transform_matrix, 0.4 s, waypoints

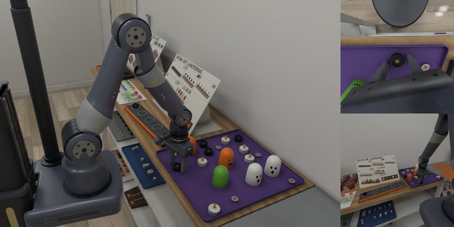R 397 36 25, 0 0 -100, -44 90 0, 54. Base. Camera 108 -792 738, 26 84 -48, 96 -28 2
matrix: -0.899 -0.437 0.001 0.397 -0.437 0.899 -0.004 0.036 0.001 -0.004 -1.000 0.025; gripper: 0.054
base: 0.000 0.000 0.000

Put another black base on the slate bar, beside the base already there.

gripper: 0.028
